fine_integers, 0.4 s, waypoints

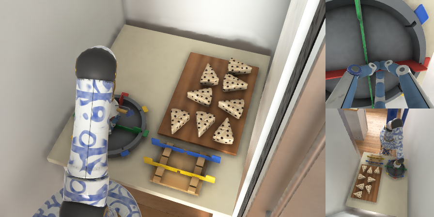R 448 145 25, -19 0 -98, -82 55 16, 0, tips 0 -6 145, 5 2 145, -8 5 146. Base. Camera -169 -293 1167, 54 20 -82, 30 -95 -3
44825,14548,2492,14096,-26130,-1435,0,0,-624,14483,532,198,14519,-771,521,14590,0,0,0

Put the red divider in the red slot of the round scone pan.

44822,14550,2485,14103,-26128,-1433,212,0,-851,14527,654,316,14538,-987,684,14662,-9,0,2
